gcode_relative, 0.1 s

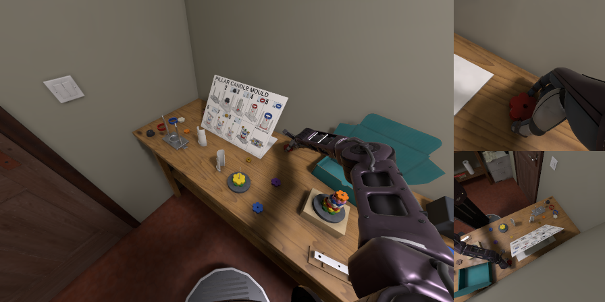R 662 -385 14, 22 22 -95, 70 -72 0, 33, tips 13 8 105, 13 70 105, 5 37 62, -8 34 55, -18 33 50. Base. Camera 132 -10 571, 69 -6 -72, -9 -100 0

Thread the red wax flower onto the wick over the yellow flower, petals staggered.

G91 G1 X0.0 Y0.0 Z0.0 A0.0 B0.0 C0.0 S31.3
M100 (thumb) 0.1 2.6 0.0
M100 (index) 0.0 -2.3 0.0
